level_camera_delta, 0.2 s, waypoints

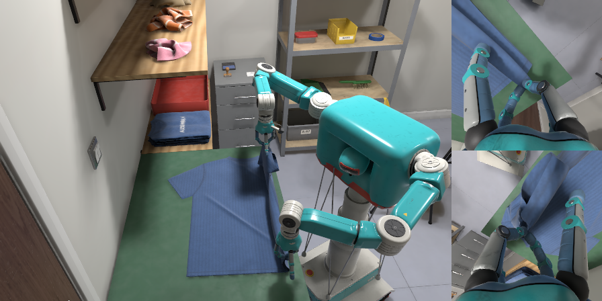R 138 916 1244, 0 100 -1, -100 0 -3, 0, tips 0 -7 121, 83 0 119, 0 4 119, -83 0 119. L 173 1021 719, 1 100 0, 100 -1 5, 0, tips 0 -1 121, 75 0 122, 0 -13 121, -84 0 118. Base. Camera 1112, -3 61 79, 100 4 0

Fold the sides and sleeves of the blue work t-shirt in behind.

R507499500500499500501t500519486i501500498m500476480r498500498 L515499500500500500500t500479482i500500500m500531477r499500499 B508502484
